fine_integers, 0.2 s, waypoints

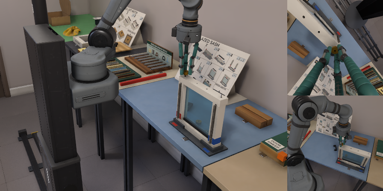R 462 -85 269, 0 0 -100, -100 -1 0, 25. Base. Camera -296 -1056 769, 44 77 -45, 87 -49 1
46247,-8470,26881,22357,-22036,-70,2519,0,0,0

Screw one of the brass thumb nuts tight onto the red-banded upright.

46247,-8470,26381,22358,-22036,-62,0,1,5,0
